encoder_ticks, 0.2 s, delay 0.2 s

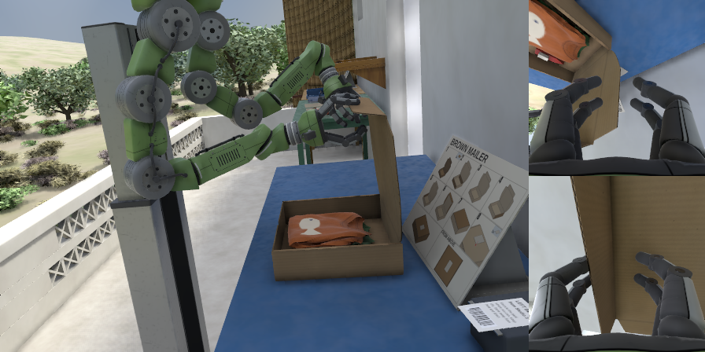R joints -39 -30 12 118 74 45 75, 486 -73 362, 99 -1 17, 17 0 -99, 55, tips 18 -37 147, 18 35 146, -18 34 146, -18 -42 147. L joints 24 -20 61 86 89 -141 -88, 498 235 307, 40 -41 -82, 71 70 0, 44, tips 18 30 147, 18 -30 146, -18 -30 146, -18 30 146. Torso joints 833. Base. Camera 397 -1215 544, -14 95 -26, 99 11 -12
1610,1702,2183,3391,2896,2555,2906,55,18,-37,147,18,35,146,-18,34,146,-18,-42,147,2321,1824,2741,3023,3064,448,1047,44,18,30,147,18,-30,146,-18,-30,146,-18,30,146,833,0,0,2048

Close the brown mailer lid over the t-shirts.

1600,1686,2213,3404,2966,2576,2824,56,18,-36,147,18,36,146,-18,36,146,-18,-36,147,2321,1823,2740,3024,3064,448,1046,43,18,30,147,18,-29,146,-18,-29,146,-18,29,146,833,0,0,2048
